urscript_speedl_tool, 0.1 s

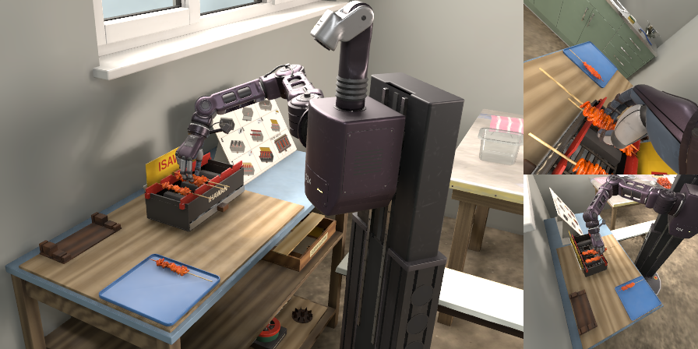R -188 679 1472, 0 100 1, -47 1 -88, 21, tips 13 22 104, 20 56 105, 6 56 105, -8 35 50, -18 34 45. Base. Camera 844, 1 41 91, 100 -2 0

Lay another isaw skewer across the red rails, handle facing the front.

speedl(in_tool([-0.071, -0.219, 0.015, 0.00, 0.00, 0.00]), a=5)
rq_move(236)
set_thumb([0.000, 0.000, 0.000])
set_index([0.000, 0.000, 0.000])
set_middle([0.000, 0.000, 0.000])
set_ring([0.000, 0.000, 0.000])
set_little([0.000, 0.000, 0.000])
set_base([0.000, 0.000, 0.00])
